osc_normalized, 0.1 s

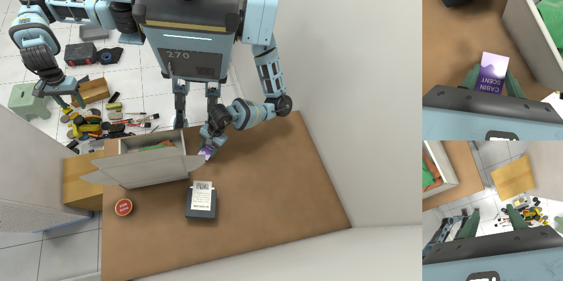R 347 -443 209, 19 3 -98, 17 -98 0, 60. L 424 105 53, 34 -20 -92, -50 -87 0, 53. Base. Camera 774 115 901, -43 0 -90, -8 100 4

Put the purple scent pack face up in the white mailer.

[0.000, 0.000, 0.000, 0.000, 0.000, 0.000, -0.09, -0.002, -0.002, 0.129, 0.000, 0.000, 0.000, 0.12, 0.000, 0.000, 0.000]
